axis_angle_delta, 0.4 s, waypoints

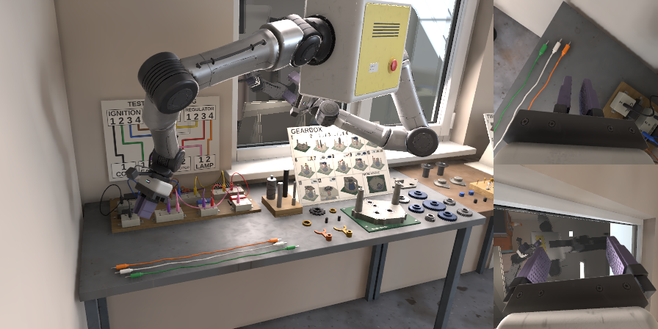R 283 -63 1185, 85 20 48, -52 38 76, 94. L 282 574 891, 2 54 -84, 100 -3 0, 17. Base. Camera -616 1082 1411, 65 -67 -35, -71 -70 3

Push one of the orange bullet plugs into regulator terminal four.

right position: 0.0 0.0 0.0
left position: -5.0 2.8 -5.7; rotation: 0.70 -0.16 -0.70 28.6
base: 0.0 0.0 0.0
